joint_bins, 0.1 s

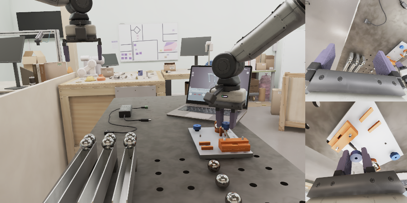R joints 14 65 -62 95 53 -52 -98, 312 -440 1035, 0 0 -100, 73 69 0, 27. L joints 74 7 -97 74 77 -77 69, 542 -34 1242, 0 0 -100, 0 -100 0, 94. Torso joints 743. Base. Camera -298 -71 1262, 95 -22 -22, -23 -97 -4

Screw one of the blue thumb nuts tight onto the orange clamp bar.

130 132 120 129 130 133 88 49 128 128 128 128 128 128 128 255 128 128 128 128
